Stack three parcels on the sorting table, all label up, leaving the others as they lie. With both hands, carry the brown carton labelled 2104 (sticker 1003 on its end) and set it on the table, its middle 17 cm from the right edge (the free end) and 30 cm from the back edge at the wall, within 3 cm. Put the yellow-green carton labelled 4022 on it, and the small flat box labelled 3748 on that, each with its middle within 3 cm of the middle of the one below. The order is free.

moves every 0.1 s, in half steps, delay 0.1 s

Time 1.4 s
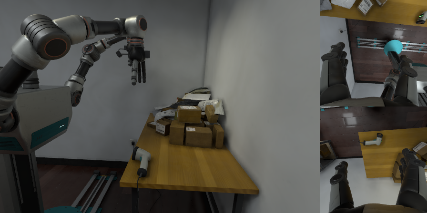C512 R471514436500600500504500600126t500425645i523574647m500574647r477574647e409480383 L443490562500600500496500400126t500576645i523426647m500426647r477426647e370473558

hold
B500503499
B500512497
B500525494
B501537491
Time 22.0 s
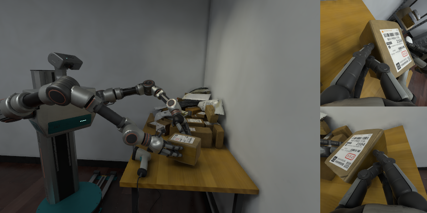C512 R519598430590539521511527404000t500525636i523506654m500533656r477506654e396528420 L535595461526561425431458441000t500476636i523493655m500467656r477492655e476536572

R503528512i500490497 L494528490r500511496
R503514512t500506495i500489497r500489497 L494514490t500492493i500512496m500513498
Rt500506494i500489497m500486499r500490497 Lt500490492i500511496m500510499
Ri500490497r500490497 Lt500493495r500510497
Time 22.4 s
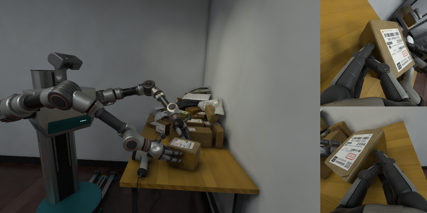C512 R519603430590539521511527404000t500525636i523508655m500533656r477508655e397530420 L535600461526561425431458441000t500474636i523494655m500467656r477493654e476536571

Rt500506494i500490497 Lt500493495i500510496m500511499r500509497
R504498510r500490497 Lt500495496i500511496
R504502510 L494502490r500509497
R504506510 L492506491t500494494i500512496r500509498
R504508510i500491497r500491497 L492508491t500495495
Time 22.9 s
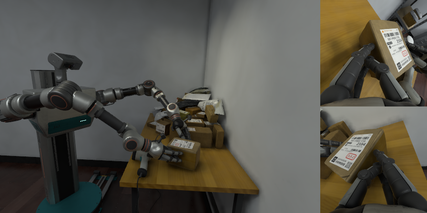C512 R519603430590539521511527404000t500525636i523508655m500533656r477508655e397531420 L535600461526561425431458442000t500474636i523493654m500466656r477493654e476536571

R505508511 L494506490
R503506512t500506495r500491497 L494506490t500495496i500511497r500508498
R502508511i500492498 L494508490t500495496
R502514511t500505496m500486498 L494510490i500510497
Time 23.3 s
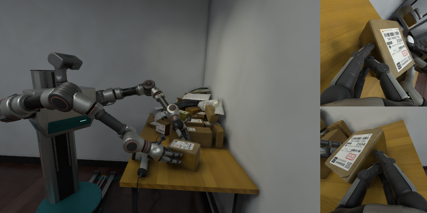C512 R519604430590538521511527404000t500525636i523508655m500533656r477509655e398533420 L535602461526561425431458442000t500475636i523493655m500467656r477493655e476536570

R500500500500500500500t500506495 L500500500500500500500i500508498
Rt500507495r500492498 Lt500495495i500507498m500511500
Rt500507494i500494498m500487499r500493498 Li500505499r500506498
L497498495r500506498
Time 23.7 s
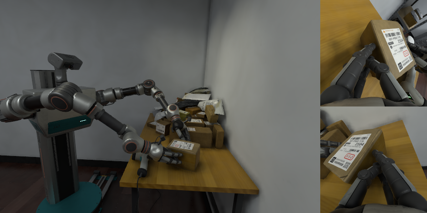C512 R519605429590538521511527404000t500526636i523505654m500533655r477505654e398532420 L535602461526561425431458441000t500475636i523496654m500466656r477496654e476535571

Rt500506494i500497499m500486500r500496499 Li500503499r500505498
R501496502i500498499r500497499 L500494500i500505499r500504498
R497490495i500498500r500498499 L505484511i500504499r500503499
R491478487i500499500m500485499 L509468518500496504500i500501500m500512499r500500499
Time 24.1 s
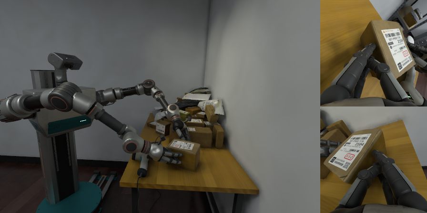C512 R519604429590538521511527404000t500525636i523505654m500533656r477504654e397531419 L536600462526561425431458441000t500475636i523498654m500467656r477498653e476534571

R491466482504500502500i500502501r500501500e484480467 L510446520503488512500i500498500m500514498r500495501
R492456484509502506500t500507494i500504501m500485498r500505502e481474470 L509426518506482520500t500494496i500495501m500511499r500493502e478416483
R493444485512504507500i500504501m500482497r500505502 L508406516509474525500i500494501r500495502e465396468
R495432492514506508500t500506495m500486498r500504501 L508396521509468530500t500492494i500494501m500511499r500497501e453384456
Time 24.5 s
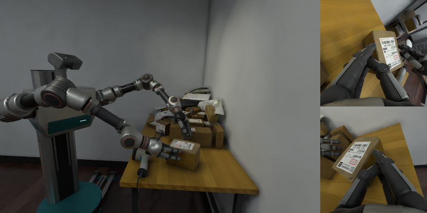C512 R517595426589540522508532406000t500525636i523507655m500532656r477508655e393525414 L537585467527567431446451432000t500475636i523495655m500467656r477492655e471517568

R498420497519506511500m500487499 L507398533510464531500t500495495m500511499e449396461
R499418498523508514500t500508493i500501500 L504406547510462531500e454420480
R497420502524510515500t500509491 L505420561511460529500e458440498
R495428508525510517500t500507494 L503432572511458529500e463454509
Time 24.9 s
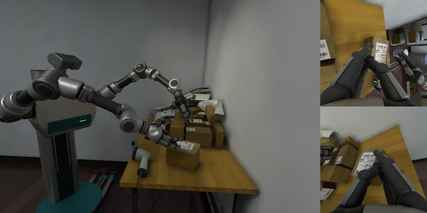C512 R516577425586545523498548412000t500525636i523508655m500533656r477509655e389515413 L538565477528577443479447418000t500475636i523491655m500467656r477491655e461499564

R496442512528512518500t500506495e485476495 L499440584510458527500e469464522
R496460512528512518500 L499448591512458526500e473476529
R495476515524512515500t500507494 L499454595513458525500e478486533
R496484517521512515500t500507495 L499460595512460523500t500495496e484494534
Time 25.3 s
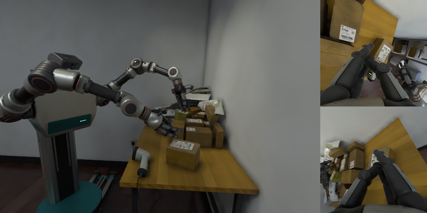C512 R515567428582551525483563424000t500525636i523509655m500533656r477509655e386511413 L538553497528586459517453413000t500475636i523491655m500467656r477491655e455494571

R497488518520510513500t500507494e498498497 L500464590508464521500e491502534
R497492514517508513500t500505496m500486498e498504489 L500468578509468518500e498508530
R496494509515506509500t500507494e498502494 L499474565508472516500e503512524
R497494507513506509500t500505496e498500497 L499480555507476515500e505514518
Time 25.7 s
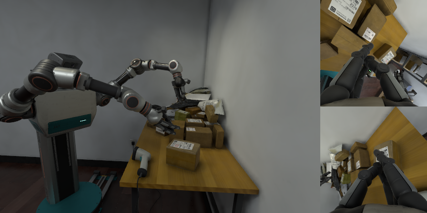C512 R514565431579555527472571435000t500525636i523509655m500533656r477509655e386510412 L537546515525592470544461419000t500475636i523491655m500467656r477491655e453495579

R498494508510506508500 L500484545506480510500e506512513
R499496506508504505500m500486499 L502488532504486507500t500495495m500511500e504508507
R499498503t500505495 L500494514503494505500e503504501
hold
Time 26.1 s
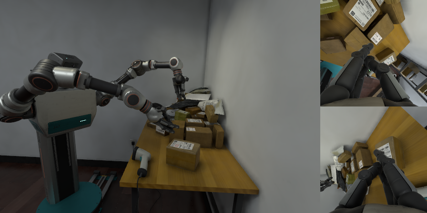C512 R514564433578557527467573440000t500525636i523509655m500533656r477509655e386510412 L537543522523594475555466423000t500475636i523491655m500467656r477491655e454497581

Rm500486500
Rt500505495 Lm500512499
Lt500500499i500498501m500509499r500498501
Rm500485499 Lt500514509i500484502m500496500r500484502
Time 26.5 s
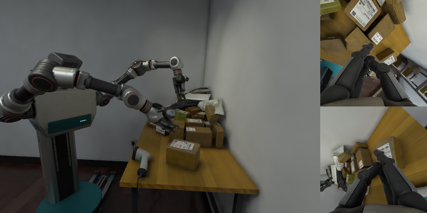C512 R514564433578557527467573440000t500524636i523509655m500533656r477509655e386510412 L537543522522594475555467423000t500476636i523490656m500468656r477491655e454497581

Rm500483498 Lt500544519i500469501m500474498r500461500
Rt500508493m500486498 Lt500576515i500450494m500463494r500451495
Rt500510491 Lt500585502i500452491m500465492r500456492
Rt500508494 L501500502t500570491i500467492m500480494
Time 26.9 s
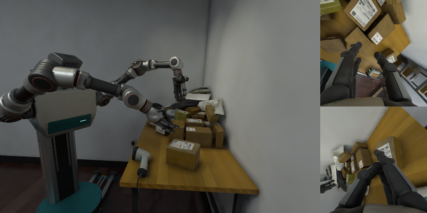C512 R514564432578557527467573440000t500525636i523509655m500532656r477509655e386510412 L537543522522594475555467423083t500537655i523446654m500436652r477446654e454497581

Lt500542488i500481493m500486494r500481493
Lt500520492i500491496m500491495
Rt500506496 Lt500507497m500494497r500493497
Rt500507494m500486498 Lt500502499i500497499m500495497
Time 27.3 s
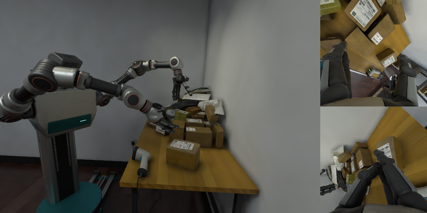C512 R514564432578557527467573440000t500525636i523509655m500533656r477509655e386510412 L537543522522594475554467423126t500577645i523427647m500425648r477428647e454497581

Rt500507494 L500498504
Rt500506494m500486499 L501492513499498498500
L504484526498494497500m500497498
L506478539498492497500m500497498
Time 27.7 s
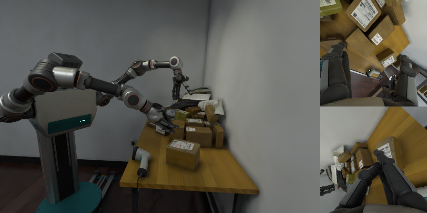C512 R514564432578557527468573440000t500526636i523509655m500533656r477509655e386510412 L538541525524594475556466424126t500577645i523426647m500426649r477427647e453497583

L506474551495492496500t500499500m500497498
L506470562494490494500m500497498
L506468572494488494500
L503468583494486494500m500497497
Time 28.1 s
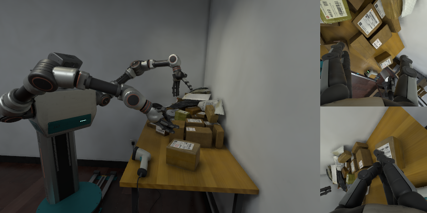C512 R514564432578557527468573440000t500525636i523509655m500533656r477509655e386510412 L539535538530592473560460430126t500576645i523426647m500429650r477426647e449498591

L501468592492484495500m500496497
L499470598491484496500m500495497
Rt500506495m500486498 L497476604491484496500m500498498
L495482608488482496500
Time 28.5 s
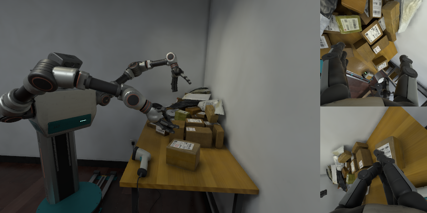C512 R514564432578557527468573440000t500525636i523509655m500533656r477509655e386510412 L539528560536588471566453441126t500576645i523426647m500425647r477426647e442501604

L492490610486482497500
Rt500507495 L489500609485482498500
Rt500505496m500486499 L487510603484484501500
L487522596484484501500
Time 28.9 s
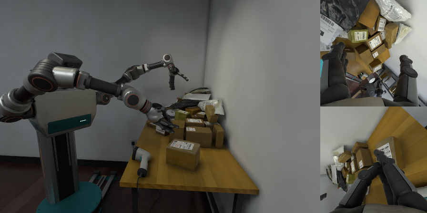C512 R514564433578557527468573440000t500526636i523509655m500533655r477509655e386510412 L536528584542584465572446457126t500576645i523426647m500426647r477426647e436511618

Rt500505495m500486500 L489532587482486502500
L493540575482488505500
L495548560482492505500
Rm500482497 L499554543482494505500
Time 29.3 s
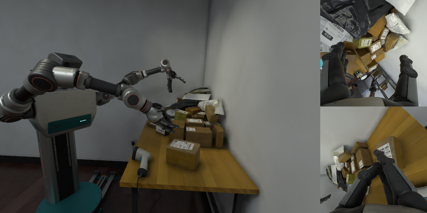C512 R514564433578557527468573440000t500525636i523509655m500533656r477509655e386510412 L534536601544578456576442472126t500576645i523426647m500426647r477426647e433525627

Rm500485498 L503556527482496505500e510572520
Rt500506495m500487498 L508554509483500506500e521574508
Rm500487499 L514550489483502506500e525566498
L518544472484504505500e534560490
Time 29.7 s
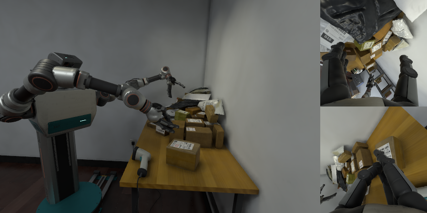C512 R514564433578557527468573440000t500525636i523509655m500532656r477509655e386510412 L536548603542573446579441482126t500576645i523426647m500426647r477426647e436540630

Rt500506495m500487500 L519534459486508504500e539554482
Rt500506494 L522524446488510503500e542546476
L523514436489510502500
Rt500506495m500483498 L525500427493512500500
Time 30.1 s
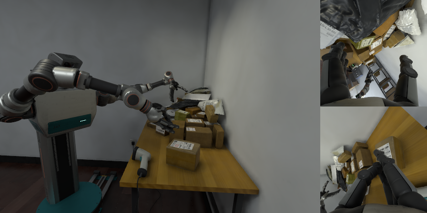C512 R514564433578557527467573440000t500524636i523509655m500533657r477509655e386510412 L541553591536567436579441482126t500576645i523426647m500426647r477426647e445551625

Rm500486499e502500499 L522486422494514499500e549516457
Rt500508494m500486498 L519474419496512498500e541500457
Rm500483497 L516460417500512496500e544490453
Rt500507495m500487498e500500500 L513458420504512495500e539484454
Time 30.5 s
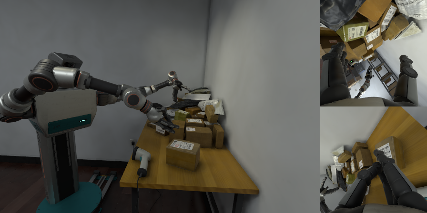C512 R514564433578557527467573440000t500525636i523509655m500532656r477509655e386510412 L545548573531565431575439476126t500576645i523426647m500426647r477426647e456552615

Rt500507494m500487499 L509460428507512496500e536474456
L506466435512512497500e530468457
Rt500506494 L503478446521508499500e526464459
L501490457529504501500e524468459
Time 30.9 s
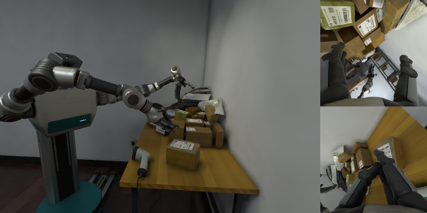C512 R514564432578557527467573440000t500525636i523509655m500533656r477509655e386510412 L547541559526572436572441463126t500576645i523426647m500426647r477426647e463545605

L501502468534502502500e520462464
L501510483538500504500e515462467
L499512498539498506500e511462469
L498510508539496506500e509460473
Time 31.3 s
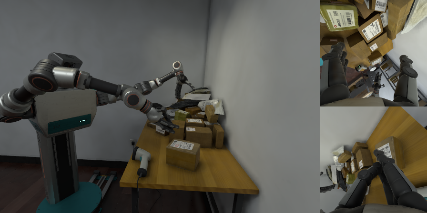C512 R514564432578557527467573440000t500525636i523509655m500533656r477509655e386510412 L547543555523588458573456448126t500576645i523426647m500426647r477426647e466537598

L500506514537494505500
Rt500506495 L499502517532494506500
Rm500486498 L497500518527494504500
Rt500505496 L498498515523494502500
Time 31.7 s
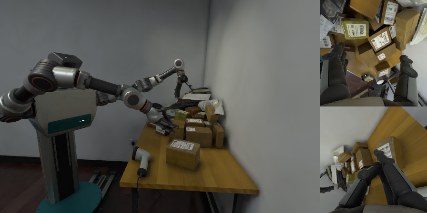C512 R514564432578557527467573440000t500525636i523509655m500533656r477509655e386510412 L547544560520596481577472443126t500576645i523426647m500426647r477426647e467531593

Rt500506496 L499496513517494501500
Rt500507495 L498496508510496501500
Rt500507494
Rt500505495m500486499
